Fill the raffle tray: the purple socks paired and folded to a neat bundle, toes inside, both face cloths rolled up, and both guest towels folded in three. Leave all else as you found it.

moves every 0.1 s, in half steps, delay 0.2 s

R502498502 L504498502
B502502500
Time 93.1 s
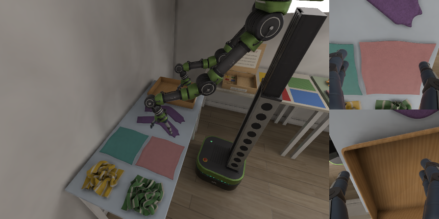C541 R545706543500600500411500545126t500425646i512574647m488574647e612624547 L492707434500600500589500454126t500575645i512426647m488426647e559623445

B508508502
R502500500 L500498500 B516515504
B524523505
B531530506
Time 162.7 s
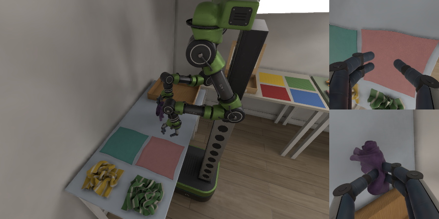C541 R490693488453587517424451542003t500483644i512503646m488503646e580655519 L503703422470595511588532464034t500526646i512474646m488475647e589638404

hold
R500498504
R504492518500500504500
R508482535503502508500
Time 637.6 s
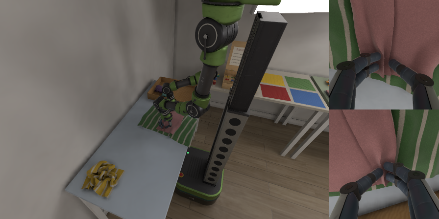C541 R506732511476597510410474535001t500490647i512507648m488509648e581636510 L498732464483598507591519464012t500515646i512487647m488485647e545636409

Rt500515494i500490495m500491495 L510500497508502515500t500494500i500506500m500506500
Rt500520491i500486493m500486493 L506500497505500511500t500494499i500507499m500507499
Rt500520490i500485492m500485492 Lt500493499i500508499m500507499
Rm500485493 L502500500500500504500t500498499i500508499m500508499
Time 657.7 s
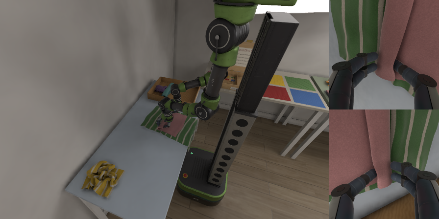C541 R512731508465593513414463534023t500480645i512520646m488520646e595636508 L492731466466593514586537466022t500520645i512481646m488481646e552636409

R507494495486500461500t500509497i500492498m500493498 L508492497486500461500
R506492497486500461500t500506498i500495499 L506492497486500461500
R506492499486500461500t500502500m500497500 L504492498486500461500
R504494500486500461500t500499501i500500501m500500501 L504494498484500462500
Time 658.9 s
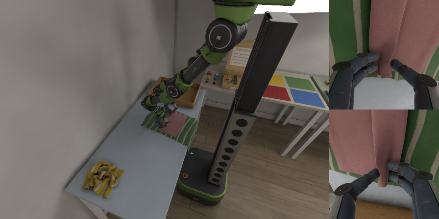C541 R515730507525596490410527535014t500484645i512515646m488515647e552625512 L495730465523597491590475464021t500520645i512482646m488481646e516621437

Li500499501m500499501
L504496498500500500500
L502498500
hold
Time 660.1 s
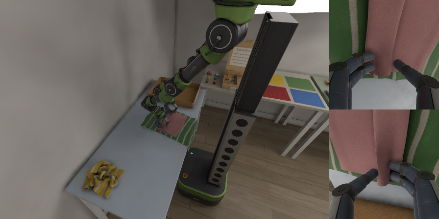C541 R517730507525596490411527536028t500477645i512521646m488522647e552625512 L496730465525596490589473464035t500526645i512473646m488475647e514620439

R509496495 L506496497
R509496495 Li500499501
R508496497 Li500500501
Li500501501
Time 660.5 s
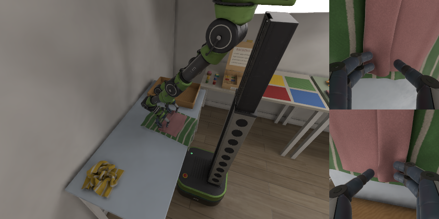C541 R518730506525596490411527536035t500473645i512525646m488525647e555627512 L497730465526596490589473464036t500526645i512471646m488475647e515621438

Li500502500
hold
Li500502500
hold
Li500501500
hold
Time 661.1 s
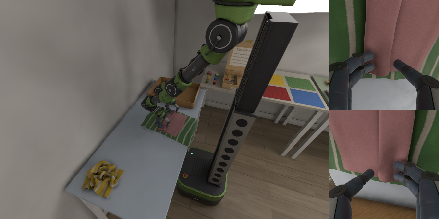C541 R518730506525596490411527536035t500473645i512525646m488525647e556627512 L497730465526596490589473464034t500526645i512474647m488475647e515620438

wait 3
L504496498
hold
hold
L504496498
hold
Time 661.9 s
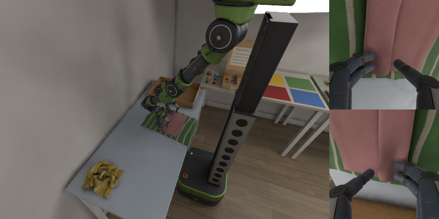C541 R518730506525596490411527536035t500473645i512525646m488525647e556627512 L497730465526596490589473464034t500526645i512474647m488475647e516621437

hold
R498496500498500498500t500502500i500498500m500497500 L504496500498500498500t500498500i500503500m500503500
R494496503498498496500t500511500i500489500m500489500 L502496500t500490500i500512500m500511500
R490494503t500512500i500488500m500488500 L500494500498500498500t500489500i500512500m500512500
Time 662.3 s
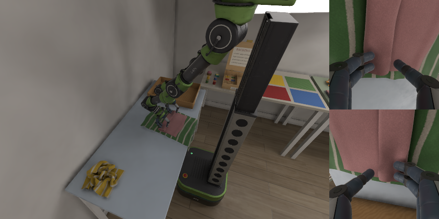C541 R518730506526596489411528536034t500474645i512525646m488525647e556627512 L497730465526596490589472464034t500526645i512475647m488475647e516621437

R490496503t500502500i500498500m500498500 L496494500t500498499i500503499m500503499
R494496503500500498500t500507497i500494498m500494498 L496496500500498502500t500492498i500507498m500507498
R496498502t500502499i500498499m500498499 L496498500t500499500i500502500m500502500
R496498500t500508498i500494499m500493499 L496498500502500504500t500493498i500507498m500506498
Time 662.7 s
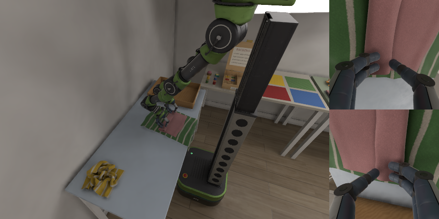C541 R516729507527596489411530535017t500483645i512517646m488516646e551624512 L496729465527596489589471465016t500517645i512484646m488484646e513619439

R496500500t500511496i500491497m500491497 L496498500t500490496i500509497m500509497
R496500500502500504500t500513494i500490496m500490496 L498500500t500500501i500501500m500500501
R500502500503500508500t500496502i500502501m500502501 L498502500500500504500t500498500i500502500m500502500
R502502500506500515500t500491505i500506503m500506503 L500502500503500512500t500504502i500497501m500497501
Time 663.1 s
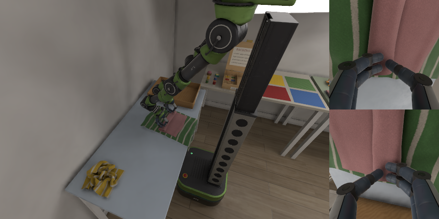C541 R515729507527596489411530535000t500495641i512507643m488507643e548623513 L495730465525596490589473464000t500509642i512492644m488492644e513618440

R506502499508500521500 L506500497506500519500t500503502i500496502m500497501
R510500497511500527500 L509498495509500525500
R510500497512500533500i500501501 L511500495514500533500
R510502497514500539500 L509502495516500538500i500499500
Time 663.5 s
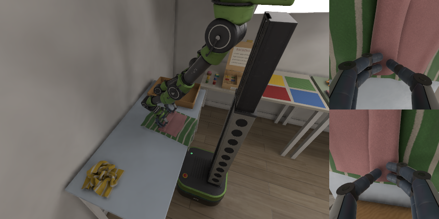C541 R515730507517598493409518536009t500486645i512513646m488512646e561629511 L495730465516598493591482464008t500513645i512488647m488488646e524627432

R508502497517500542500 L509502495517500542500
R508500497517500540500 L508500497515500541500
R506498497511500529500m500501500 L508498499511500529500
L504498500
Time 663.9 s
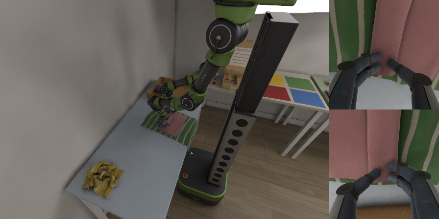C541 R516731507494600503407494537010t500486645i512513647m488512646e580635509 L496731465494600502593507463009t500514646i512487647m488488646e540634419

hold
hold
hold
L502500498
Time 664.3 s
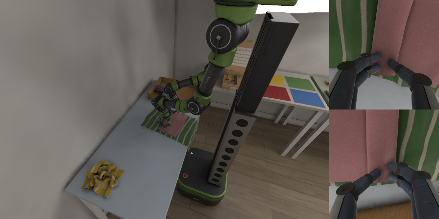C541 R516730507488599505408487536010t500486645i512513647m488513646e584636508 L496731465487599505592514464009t500514646i512487647m488488646e544635416

hold
hold
L502500498
R502500500
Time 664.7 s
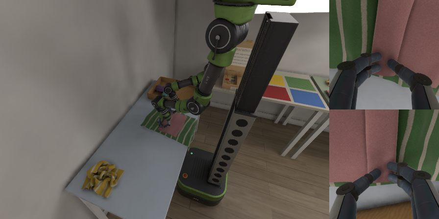C541 R516730507488599505408487536010t500486645i512513647m488513646e585636508 L496731465487599505592514464009t500514646i512487647m488488646e544635416

hold
L502500500
hold
hold
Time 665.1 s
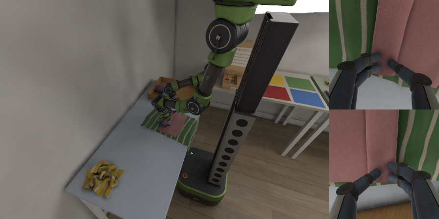C541 R516731507488599505408487536010t500486645i512513647m488513646e585636508 L496731465487599505592514464009t500514646i512487647m488488646e544635416

R502498500500500504500t500499500i500501500m500501500 L502498500500500502500t500501500i500499500m500499500
R502500500506500513500t500491500i500509500m500509500 L500498500506500513500t500509500i500491500m500490500
R502498500509500525500t500487500i500513500m500513500 L500496500509500525500t500514500i500487500m500486500
R502496498514502535500t500488500 L502494500514502533500
R504494498514500537500t500491500 L502492500514500537500t500509500i500493500
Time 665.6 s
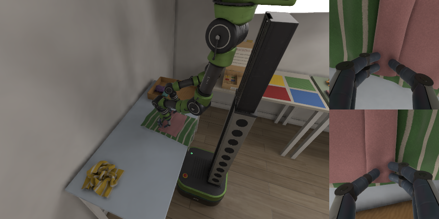C541 R516731507482598507409480536024t500479645i512520647m488520646e589636508 L495731465481598507591520464023t500521646i512480647m488480646e547636414

R502492498511500529500t500494500 L500492500511500527500
R498494502t500495500 L498494500t500504500
R492496503 L494496503
R490498503 L492498503
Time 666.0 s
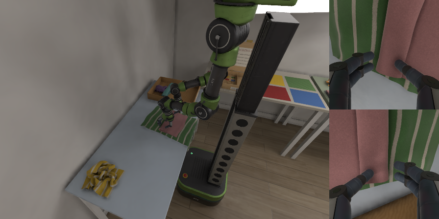C541 R516729507465593514414463534038t500471645i512526647m488526646e598636508 L495729465466593513586537466038t500529645i512474647m488474646e554636407

R492498503498500498500 L492498503500500498500
R494498503497500494500t500501500 L494498501497500494500t500499500
R494500503494500485500 L494500501494500485500
R494504503489500473500t500502501 L494504503489500473500t500498500
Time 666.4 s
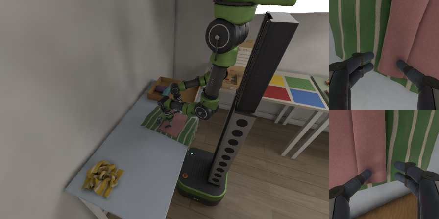C541 R514729508466593513414464535040t500469645i512526647m488526646e597636508 L494729466467593513587536465039t500530645i512473647m488474646e553636408

R494506503486500465500t500502501 L493506505486500465500t500498500
R492508503486500461500t500502501 L492508503486500461500
R492508503486500461500t500502500 L492508503486500461500
R494508503486500461500 L494508503486500461500t500499500
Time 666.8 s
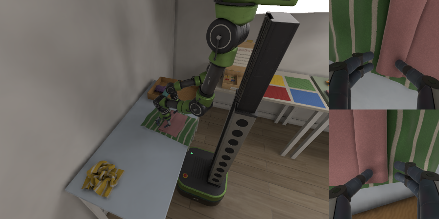C541 R513730508483598506409482536038t500471646i512526647m488526646e585636508 L493730466483598506591518464038t500528645i512473647m488474646e543635417

R496508500486500461500t500502499 L496508502484500462500t500499500
R498506500486500463500 L498506500486500463500
R498502500489500473500 L500502500489500473500t500499500
R500500500
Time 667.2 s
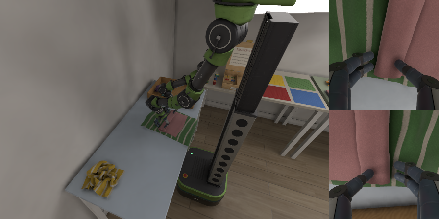C541 R513732508505600498407506537036t500473645i512526647m488526646e566631510 L492732466506600497593494463037t500528645i512473647m488474646e528629429

hold
L504496498
Rt500499500
hold
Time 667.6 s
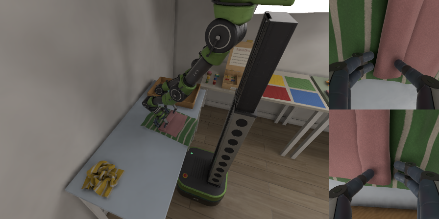C541 R512732508512599495408513537036t500473645i512526647m488526646e560629511 L492732467512599495592487463036t500527645i512473647m488474646e522626433

Lt500501500
hold
R498500500 L498500502
hold
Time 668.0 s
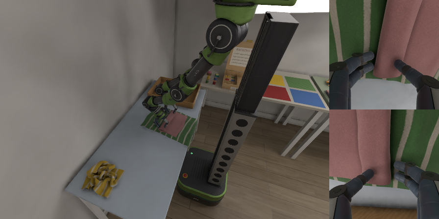C541 R513732508512599495408513537037t500473645i512526647m488526646e560629511 L492732466512599495592487463036t500527645i512473647m488474646e522625433

hold
R502498500
hold
hold
R508498497500500496500 L506496497500500498500
